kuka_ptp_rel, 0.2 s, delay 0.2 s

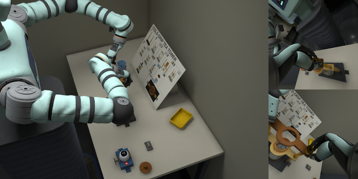R joints 70 30 -80 112 69 -108 133, 419 -9 1051, 1 1 -100, 100 -2 1, 14, tips 4 27 103, 18 56 105, 4 51 104. L joints 67 47 -72 81 149 -101 -68, 417 147 1051, 0 0 -100, 77 63 0, 17, tips 21 -25 104, 18 -55 105, 2 -54 104. Torso joints 412. Base. Camera 172 -863 2012, 22 63 -75, 94 -35 -1

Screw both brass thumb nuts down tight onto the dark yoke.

R: PTP_REL {A1 -0.35, A2 0.48, A3 -0.08, A4 0.42, A5 -0.73, A6 0.25, A7 0.10}
R: GRIP(0.0)
L: PTP_REL {A1 0.06, A2 -0.17, A3 -0.04, A4 -0.25, A5 0.05, A6 -0.08, A7 0.00}
L: GRIP(2.2)
L: SET_middle({middle_x 0.2, middle_y 1.0, middle_z -0.1})
